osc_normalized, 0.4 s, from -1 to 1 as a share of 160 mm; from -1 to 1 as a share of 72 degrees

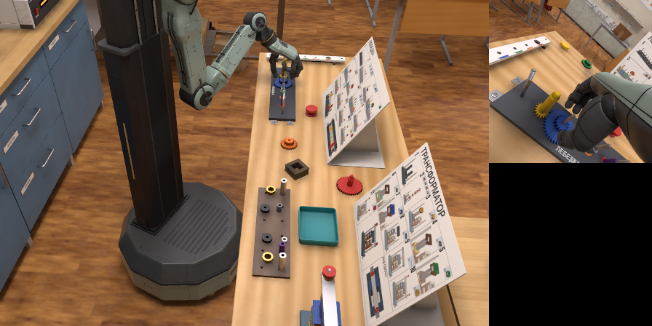R 268 401 64, 0 0 -100, 86 50 0, 47, tips 19 23 148, 31 89 150, 8 89 150, -13 49 78. Base. Camera 905 -1143 1053, -35 66 -66, 88 48 2

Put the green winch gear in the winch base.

[0.168, 0.105, 0.391, -0.001, 0.001, -0.034, 0.17, 0.001, -0.008, 0.000, 0.000, 0.000, 0.000, 0.000, 0.000, 0.000, 0.000, -0.006, 0.008, 0.000, 0.000, 0.000]
